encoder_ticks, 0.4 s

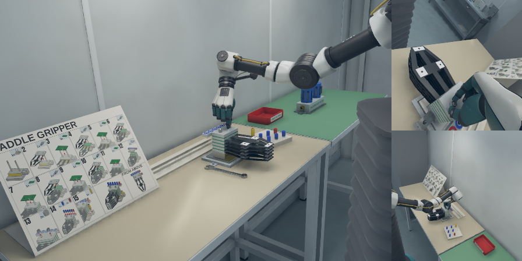R joints 48 28 51 57 -106 -92, 522 -387 979, 0 0 -100, 11 99 0, 4, tips 15 32 124, 16 58 126, 6 43 74, -10 40 66, -22 39 60. Torso joints 463. Base. Camera 383 853 1394, 20 -92 -33, -98 -19 -7
2593,2370,2625,2691,842,999,4,15,32,124,16,58,126,6,43,74,-10,40,66,-22,39,60,463,0,0,2048

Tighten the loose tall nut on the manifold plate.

2390,2436,2920,2750,1047,1425,0,16,47,120,18,44,120,6,43,71,-10,40,63,-21,40,56,463,0,0,2048
